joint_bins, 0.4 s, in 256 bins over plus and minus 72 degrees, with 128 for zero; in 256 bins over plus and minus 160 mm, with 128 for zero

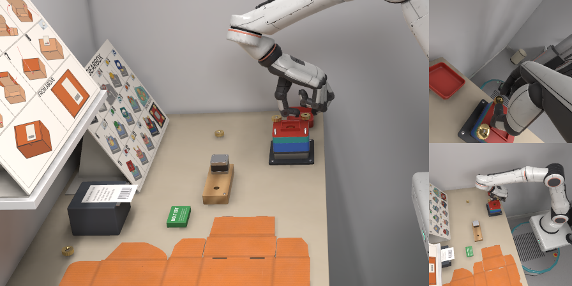R joints 25 25 93 -60 118 111, 433 -280 887, -3 1 -100, -99 -13 3, 14, tips 24 41 154, 24 91 156, 9 62 99, -14 58 87, -31 57 78. Torso joints 405. Base. Camera 423 1434 1677, 13 -89 -44, -99 -11 -9

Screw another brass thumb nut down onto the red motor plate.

118 99 168 119 68 104 26 128 128 128 128 128 128 128 127 131 128 129 132 128 128 130 128 128 128 128
